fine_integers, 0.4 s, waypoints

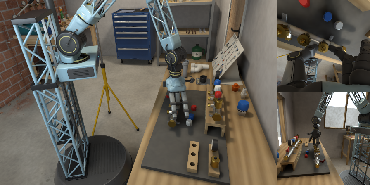R 575 -262 111, 0 -4 -100, -4 -100 4, 30, tips 0 -29 176, 30 117 163, 0 25 177, -30 117 163. Base. Camera 303 -1137 733, 8 86 -51, 99 -13 -7
57463,-26219,11076,30970,-655,-17,3011,0,-2890,17553,3035,11734,16307,0,2451,17741,-3034,11729,16305,0,0,0

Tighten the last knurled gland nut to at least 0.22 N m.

57443,-26176,11030,28206,-13013,-279,1531,0,-1526,17121,3034,10443,17174,0,562,17105,-3034,10439,17171,4,0,1
